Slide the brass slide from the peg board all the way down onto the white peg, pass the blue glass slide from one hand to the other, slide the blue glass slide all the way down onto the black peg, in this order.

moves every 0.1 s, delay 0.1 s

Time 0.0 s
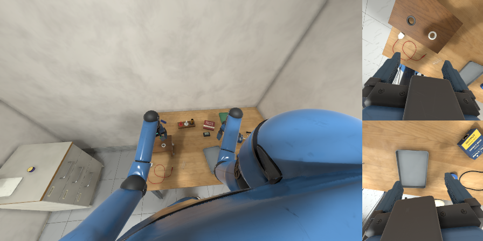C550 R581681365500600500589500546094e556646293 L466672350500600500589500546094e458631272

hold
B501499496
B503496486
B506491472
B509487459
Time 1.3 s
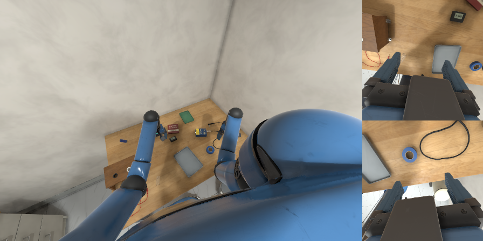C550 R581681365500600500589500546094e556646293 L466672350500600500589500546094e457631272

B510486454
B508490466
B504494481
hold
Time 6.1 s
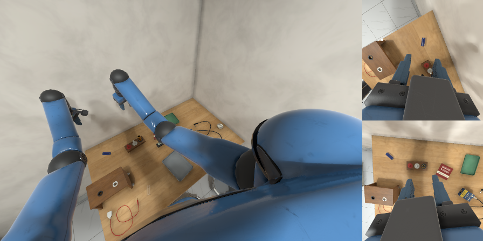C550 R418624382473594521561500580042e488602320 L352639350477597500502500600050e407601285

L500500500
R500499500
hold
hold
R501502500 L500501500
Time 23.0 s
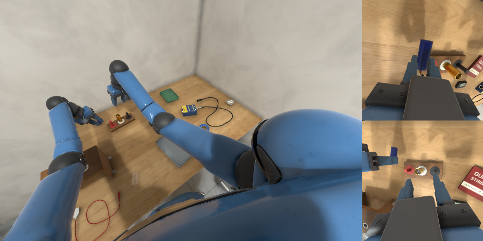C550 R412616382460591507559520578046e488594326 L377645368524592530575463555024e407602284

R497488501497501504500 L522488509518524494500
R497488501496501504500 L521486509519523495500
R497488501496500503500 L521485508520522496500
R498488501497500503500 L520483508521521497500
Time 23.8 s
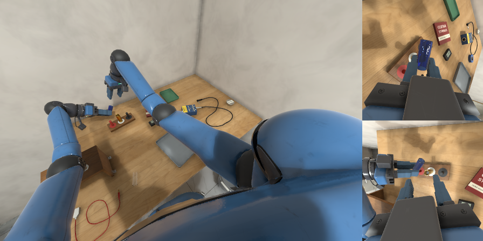C550 R409606383450587497557536574046e488585331 L396631376562560550578449463024e405604281

R497488501497500503500 L513475503526515499500
R498488501497500503500 L511474502527513500500
R498488501497500503500 L509475501526511499500
R498490501497500503500 L508478500524510499500
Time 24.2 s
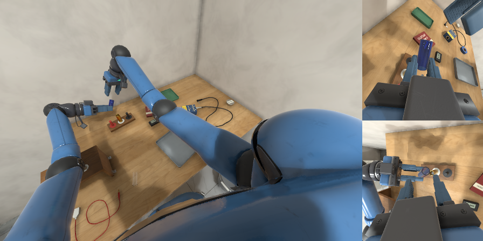C550 R408600383446584493555541573046e489581332 L401620377574538555566470431024e405605280

R498493500497500502500 L506482500519507500500
R499494500498500502500 L504488500512505500500
L503493500507503499500
R500499500
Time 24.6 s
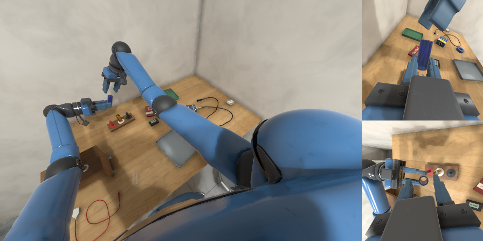C550 R407597384443582490553546571046e489579333 L404614377580524555558489420024e404604281

hold
hold
hold
R499502499
R498506497
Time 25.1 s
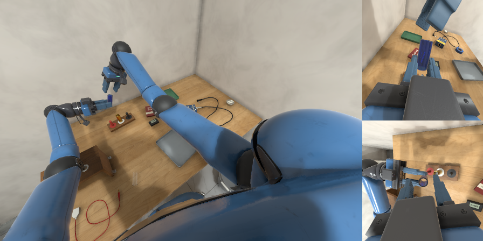C550 R407597384443582490553546571046e489578333 L404613377580523555558489419024e404604281

R496511495
R495514494
R494515493
R494515493
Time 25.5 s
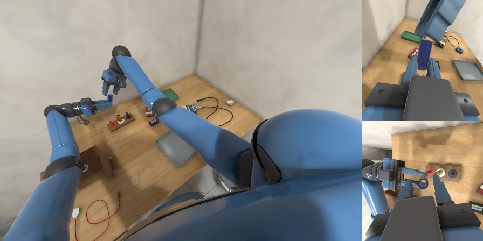C550 R405603381444582490553546571046e488583331 L404613377580523555558489419024e404604281

R496511495
R498507497500499500500
hold
hold
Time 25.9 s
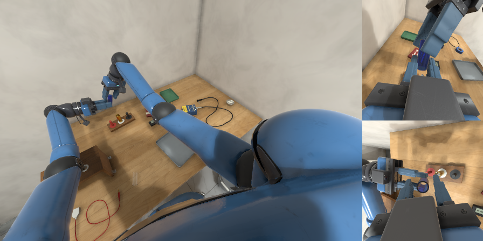C550 R403607380444582489553546571046e488585330 L404613377580523555558489419024e404604281

hold
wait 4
R500499500500500500460
R500499500500500500460
R500499499500500500460
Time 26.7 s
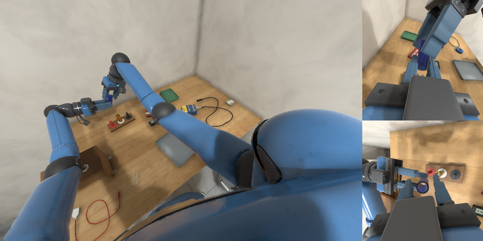C550 R403607380444582489553546572046e488584330 L404613377580523555558489419024e404604281

R501500499500500500464
hold
hold
hold
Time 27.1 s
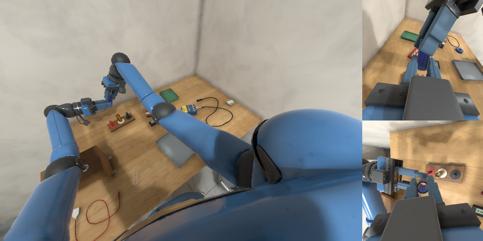C550 R403607380444582489553546571024e488585330 L404614377580523555558489419024e404604281

hold
hold
hold
L500499500500500500526
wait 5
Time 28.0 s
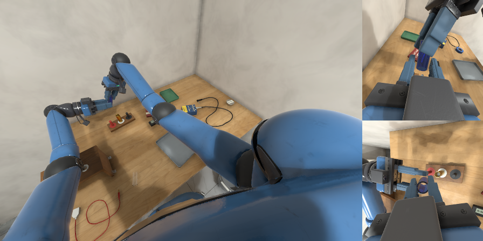C550 R403607379444582489553546571024e488585330 L404613377580523555558490419041e404604281

L500500499
hold
R500499500 L498499498
L494498495
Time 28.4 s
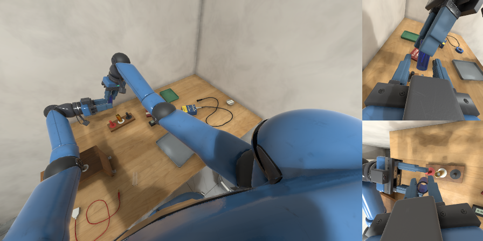C550 R403607379444582489553546572024e488585330 L404613377580523555558489419050e404604281

R501501501501500499500 L487496491500500501500
R503505502503500497500 L480495487499500502500
R505512504507500494500 L472495483497500503500
R508520506511500490500 L466497479495501505500
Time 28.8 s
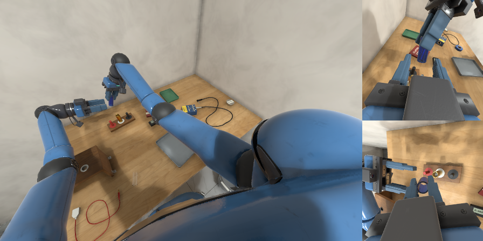C550 R404609380446584492554542573024e488585330 L397612373580525555558490419050e401603279

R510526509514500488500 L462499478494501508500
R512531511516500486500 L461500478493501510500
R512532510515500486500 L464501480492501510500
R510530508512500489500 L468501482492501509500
